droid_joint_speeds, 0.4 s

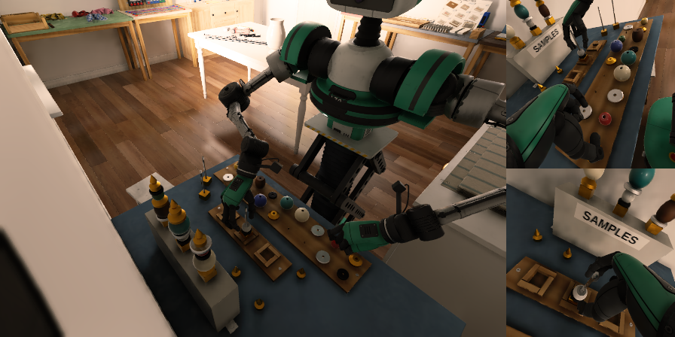R joints 55 32 -71 105 28 -67 76, 499 6 80, -1 26 -96, 100 1 0, 43, tips 15 17 124, 24 76 126, 7 76 125, -10 40 65, -22 39 59. L joints 46 94 -75 125 111 -28 -33, 319 244 69, -16 -22 -96, -71 70 -4, 31, tips 15 -15 108, 16 -79 109, 6 -43 74, -10 -40 66, -21 -39 59. Torso joints 295. Base. Camera 797 381 702, -50 -56 -66, -75 66 1

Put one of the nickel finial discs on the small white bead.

[0.10, 0.73, 0.18, 0.42, 0.69, 0.27, -0.59, 0.55, 0.000, 0.000, 0.000, 0.000, 0.000, 0.000, 0.000, 0.000, 0.000, 0.000, 0.000, 0.003, -0.001, 0.000, 0.002, -0.06, -0.46, 0.01, 0.13, -1.19, -0.01, 1.20, 0.68, 0.000, 0.000, 0.000, 0.000, 0.000, 0.000, 0.000, 0.000, 0.000, 0.000, 0.000, 0.000, 0.000, 0.000, 0.000, -0.001, 0.000, 0.000, 0.000]
